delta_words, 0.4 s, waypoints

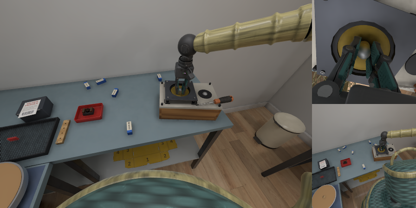R 133 431 530, 0 100 0, 100 0 -3, 22. Base. Head 3 46. Camera 568, 0 72 69, 100 0 0

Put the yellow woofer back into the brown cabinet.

R left 1 close 22 B500500500
